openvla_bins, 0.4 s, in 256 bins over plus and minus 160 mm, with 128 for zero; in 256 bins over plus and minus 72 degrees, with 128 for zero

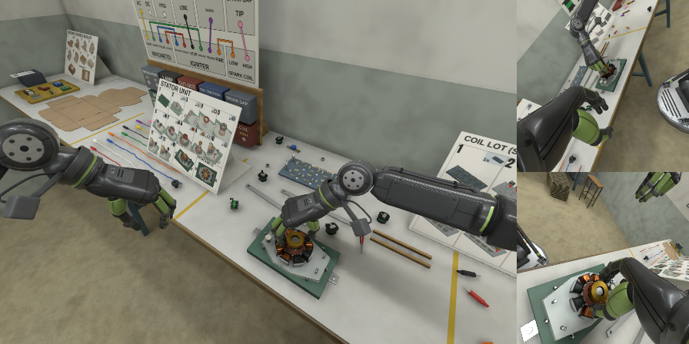R 91 165 575, -1 74 67, -100 1 -2, 50, tips 15 14 124, 24 79 126, 6 80 126, -10 40 66, -22 39 59. L -215 100 456, -1 75 66, -96 17 -20, 33, tips 15 -23 124, 24 -70 125, 6 -71 125, -10 -40 66, -22 -39 59. Base. Head 6 41. Camera 1381, 0 -75 -66

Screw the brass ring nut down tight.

128 130 127 128 68 74 133 128 128 128 128 128 128 128 128 128 128 128 128 128 128 128 128 128 128 128 128 128 87 128 128 128 128 128 128 128 128 128 128 128 128 128 128 128 128 128 128 128 128
